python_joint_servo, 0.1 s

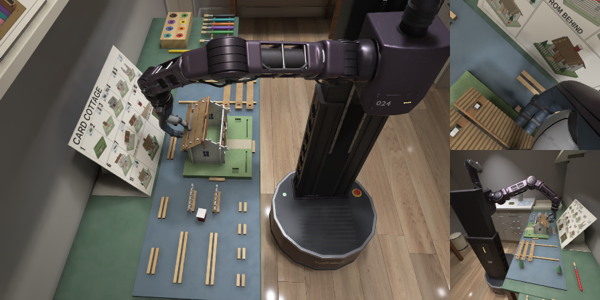R joints -44 120 -84 73 45 65 157, 88 -595 119, 5 73 -68, -5 -68 -73, 22, tips 13 22 104, 20 56 105, 6 56 105, -8 35 48, -18 34 44. Torso joints 694. Base. Camera 740 -430 877, -60 -4 -80, 0 100 -5
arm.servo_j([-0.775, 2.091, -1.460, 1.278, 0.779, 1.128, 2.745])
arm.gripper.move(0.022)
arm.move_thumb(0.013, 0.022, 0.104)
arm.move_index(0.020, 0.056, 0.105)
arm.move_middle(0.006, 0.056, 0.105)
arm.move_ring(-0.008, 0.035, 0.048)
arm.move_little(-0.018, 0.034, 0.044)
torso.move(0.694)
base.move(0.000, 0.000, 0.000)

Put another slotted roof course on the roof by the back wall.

arm.servo_j([-0.772, 2.091, -1.470, 1.265, 0.778, 1.142, 2.749])
arm.gripper.move(0.007)
arm.move_thumb(0.014, 0.033, 0.101)
arm.move_index(0.020, 0.050, 0.104)
arm.move_middle(0.005, 0.051, 0.103)
